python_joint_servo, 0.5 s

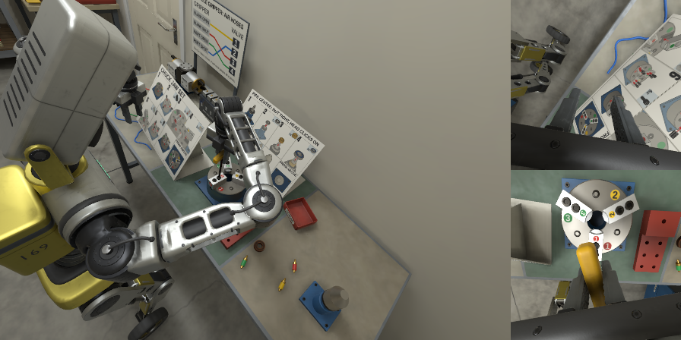R joints 103 26 -85 94 -78 100 -124, 437 -79 228, 1 0 -100, 23 -97 0, 17. L joints 109 73 -88 130 108 -102 -10, 309 270 212, 0 0 -100, 94 35 0, 43. Torso joints 427. Base. Camera 54 -445 820, 57 33 -75, 69 -69 21
right.servo_j([1.797, 0.461, -1.484, 1.643, -1.357, 1.739, -2.163])
right.gripper.move(0.017)
left.servo_j([1.907, 1.274, -1.535, 2.276, 1.880, -1.779, -0.173])
left.gripper.move(0.043)
torso.move(0.427)
base.move(0.000, 0.000, 0.000)

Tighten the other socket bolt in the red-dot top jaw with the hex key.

right.servo_j([1.759, 0.455, -1.450, 1.644, -1.389, 1.762, -2.665])
right.gripper.move(0.000)
